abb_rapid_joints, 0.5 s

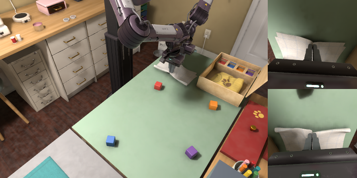R joints 60 31 -102 103 -59 -29 65, 331 -49 41, 0 14 -99, -100 1 0, 2. L joints 68 29 -113 104 -53 -24 68, 332 55 41, 1 -14 -99, 100 -1 1, 3. Torso joints 853. Base. Camera 688 -844 759, -44 54 -72, 79 62 -1
T_ROB_R: MoveAbsJ [59.7,30.9,-102.0,103.1,-59.1,-28.6,65.2], vmax, fine, tool0;
T_ROB_R: g_MoveTo 2.1;
T_ROB_L: MoveAbsJ [68.4,29.4,-112.8,104.5,-52.7,-24.0,67.7], vmax, fine, tool0;
T_ROB_L: g_MoveTo 2.6;
Set_torso [853.5];
Set_base [0.0,0.0,0.0];

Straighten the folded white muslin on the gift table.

T_ROB_R: MoveAbsJ [60.3,31.3,-101.5,104.7,-60.3,-29.2,66.3], vmax, fine, tool0;
T_ROB_R: g_MoveTo 1.3;
T_ROB_L: MoveAbsJ [69.2,29.9,-112.3,105.9,-53.8,-24.0,68.6], vmax, fine, tool0;
T_ROB_L: g_MoveTo 3.2;
